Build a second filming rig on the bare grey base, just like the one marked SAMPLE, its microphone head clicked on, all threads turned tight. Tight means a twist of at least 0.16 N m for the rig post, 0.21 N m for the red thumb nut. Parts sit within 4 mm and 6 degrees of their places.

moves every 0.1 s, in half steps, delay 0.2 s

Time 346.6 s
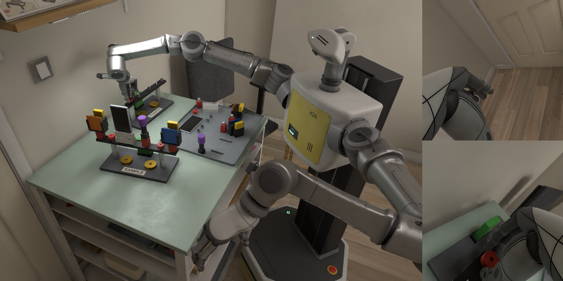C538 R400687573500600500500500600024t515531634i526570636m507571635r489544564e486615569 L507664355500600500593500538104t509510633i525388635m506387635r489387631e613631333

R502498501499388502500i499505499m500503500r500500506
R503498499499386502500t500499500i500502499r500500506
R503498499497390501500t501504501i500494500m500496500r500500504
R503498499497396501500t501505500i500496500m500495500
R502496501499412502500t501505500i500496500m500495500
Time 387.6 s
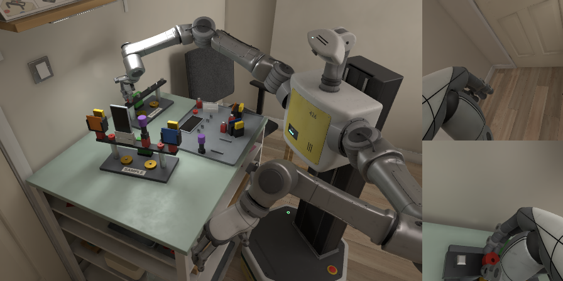C538 R400687572499600500446500584017t516534633i527563634m511571635r489547560e493610582 L507664355500600500593500538104t509510633i525388635m506387635r489387631e613631333

Rt503533486i497488495m498479490
Rt501513496i499495498m500491497
R508498507501504498500t500499500i501500500m501500500
Ri500501500
R507498504500496500500m500501500
R507498504498468499500t500500499i499501500
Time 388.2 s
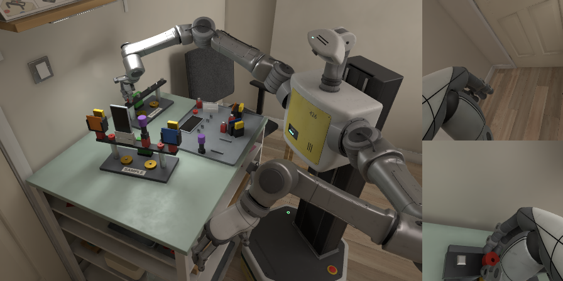C538 R400687573500600501446499584021t516532633i528566635m509572636r489547560e493610581 L507664355500600500593500538104t509510633i525388635m506387635r489387631e613631333

R505498503498436499500t500499500i499502500m500502500e530498546
R504498505500418500500t499494500i499506500m500505500r500499503
R505498503500414500500t499494501i499507500m499503500r500498506
R503500499498412499500i498507500m499500499r500497507
R501498498497416501500t500499500i499503500m499498499r500498506
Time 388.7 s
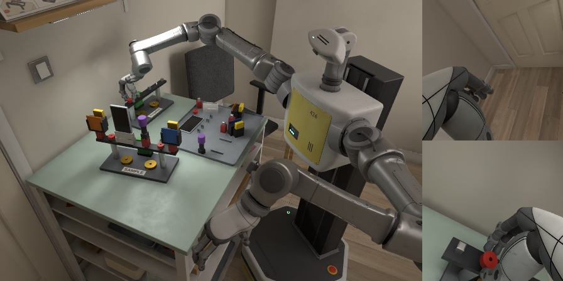C538 R401687573501600501407501538033t515526634i526573635m508577636r489545565e501611593 L507663355500600500593500538104t509510633i525388635m506387635r489387631e613631333

R500496500498446504500t500501500r500499505
R502494501498478504500
Rm499500500
Ri500501500m499499500
Rt501504500i500497500m500495500
